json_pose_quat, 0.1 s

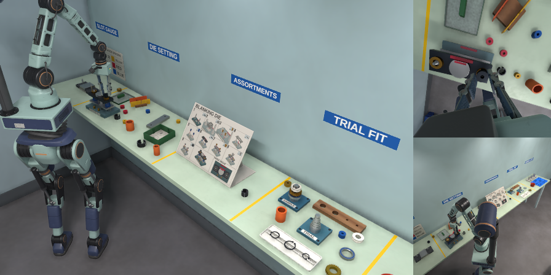R 363 -195 145, 0 0 -100, -11 -99 0, 31. Base. Camera -1578 -991 1089, 84 8 -53, 10 -100 0
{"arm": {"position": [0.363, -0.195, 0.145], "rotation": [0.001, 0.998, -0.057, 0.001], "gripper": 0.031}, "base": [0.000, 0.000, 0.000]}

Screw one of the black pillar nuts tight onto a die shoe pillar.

{"arm": {"position": [0.363, -0.197, 0.145], "rotation": [-0.003, 0.956, -0.293, 0.000], "gripper": 0.001}}
